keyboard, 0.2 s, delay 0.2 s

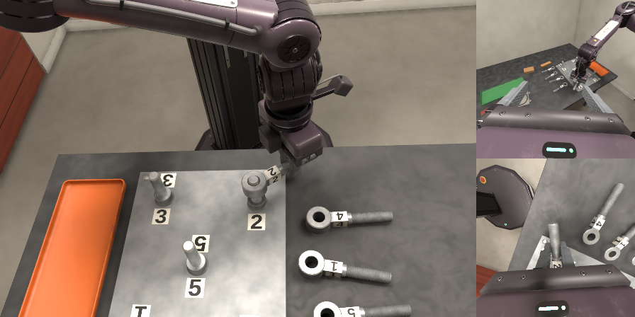R 14 631 444, 0 100 0, 48 0 -88, 18. L 305 258 594, -49 47 -74, -81 7 58, 110. Camera 695, -10 80 59, 99 12 0

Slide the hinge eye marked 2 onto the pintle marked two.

R> f11 x18
